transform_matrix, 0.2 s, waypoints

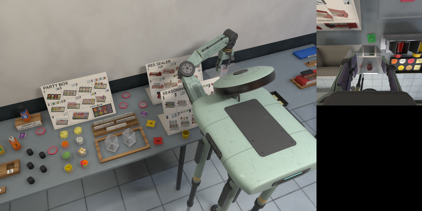R 641 -287 1054, 0 1 -100, -3 -100 -1, 55. Base. Camera -470 604 2107, 65 -25 -72, -36 -93 0
matrix: 0.999 -0.032 -0.002 0.641 -0.032 -0.999 0.009 -0.287 -0.002 -0.009 -1.000 1.054; gripper: 0.055
base: 0.000 0.000 0.000

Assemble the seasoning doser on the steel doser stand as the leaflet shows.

matrix: 1.000 -0.023 0.006 0.641 -0.023 -1.000 0.010 -0.342 0.006 -0.011 -1.000 1.060; gripper: 0.053
